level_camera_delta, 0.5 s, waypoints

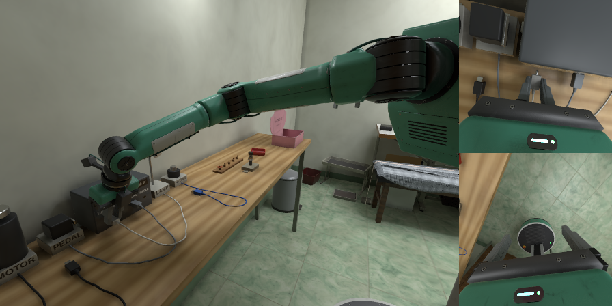R 550 107 1075, 0 100 0, 97 0 25, 110. L -324 364 546, -30 94 17, 50 0 87, 19. Base. Camera 1216, 0 30 95, 100 0 0

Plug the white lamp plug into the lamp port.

R500500500500500500500 L483500509500500501481 B500500500
